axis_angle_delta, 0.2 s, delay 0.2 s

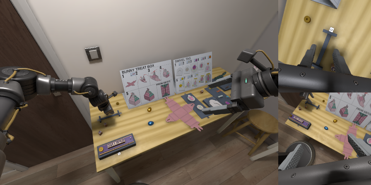R 407 -214 445, 36 50 -79, 90 -42 15, 110. L 580 233 99, 35 -7 -93, -79 -56 -25, 42. Base. Camera 131 6 723, 71 5 -70, 7 -100 0

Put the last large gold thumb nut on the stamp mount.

right position: 0.0 0.0 0.0
left position: 5.8 0.0 -0.6; rotation: -0.44 -0.19 0.88 19.6
base: 0.0 0.0 0.0
